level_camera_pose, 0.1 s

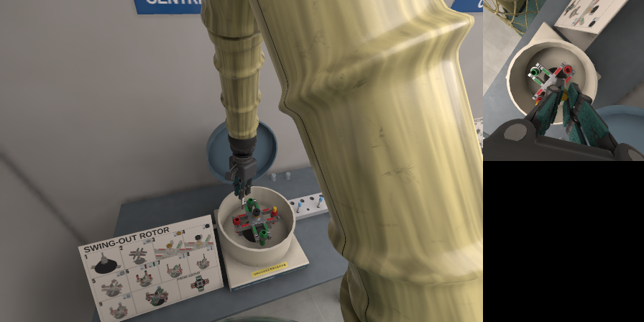R 4 522 490, 0 100 0, -65 0 76, 10. Base. Camera 855, 0 62 79, 100 0 0
R501631373500600500435500576010 B500500500

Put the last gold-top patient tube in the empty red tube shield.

R496638371499600499430500572000
